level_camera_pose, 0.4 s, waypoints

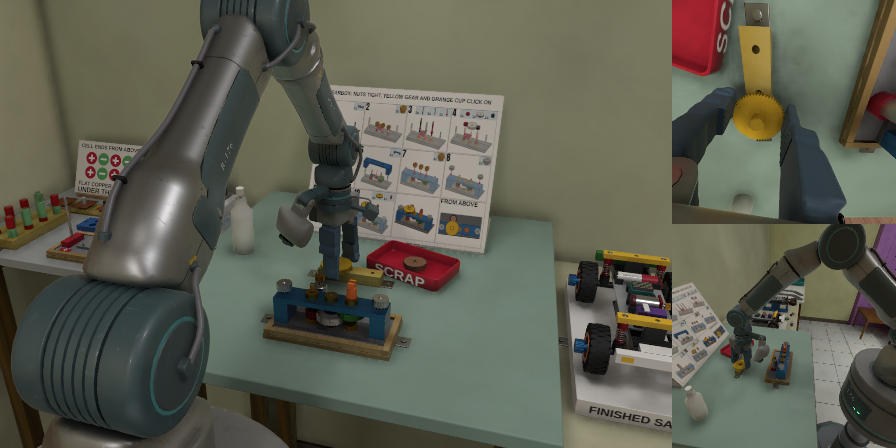R -6 549 1019, -1 100 -1, -53 -2 -85, 57. Base. Camera 579, 0 40 91, 100 0 0
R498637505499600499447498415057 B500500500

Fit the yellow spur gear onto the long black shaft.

R498636505499600498447498415048
